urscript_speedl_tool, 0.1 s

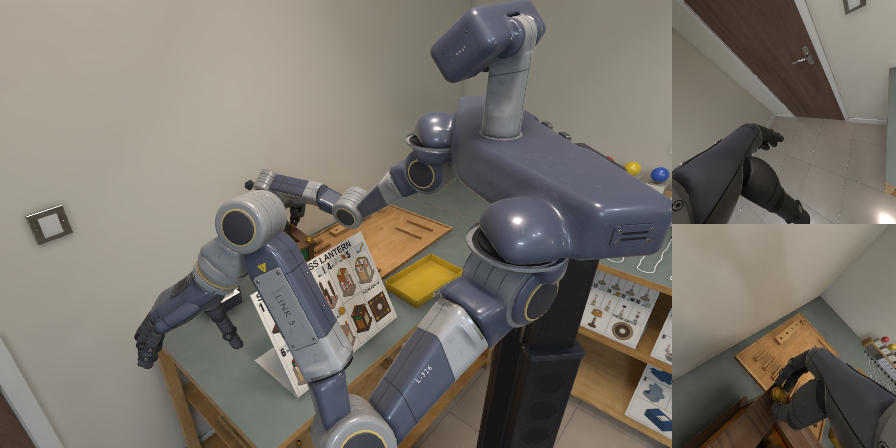R -192 752 1333, 0 100 0, 50 0 87, 21, tips 13 27 125, 23 63 125, 6 62 125, -10 43 56, -22 42 51. L -225 459 466, 0 100 0, 100 0 6, 96, tips 15 12 123, 21 -106 124, 4 -106 125, -13 -107 122, -28 -104 102. Base. Camera 963, -2 49 87, 100 4 0

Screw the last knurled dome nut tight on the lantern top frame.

speedl(in_tool([0.000, 0.008, 0.005, 0.02, -0.01, -1.33]), a=5) # right
rq_move(186) # right
set_thumb([0.004, -0.015, 0.003]) # right
set_index([-0.001, 0.019, 0.001]) # right
set_middle([0.000, 0.013, 0.002]) # right
set_ring([0.000, 0.000, 0.000]) # right
set_little([0.000, 0.000, 0.000]) # right
speedl(in_tool([0.000, 0.000, 0.000, 0.00, 0.00, 0.00]), a=5) # left
rq_move(0) # left
set_thumb([0.000, 0.000, 0.000]) # left
set_index([0.000, 0.000, 0.000]) # left
set_middle([0.000, 0.000, 0.000]) # left
set_ring([0.000, 0.000, 0.000]) # left
set_little([0.000, 0.000, 0.000]) # left
set_base([0.000, 0.000, 0.00])
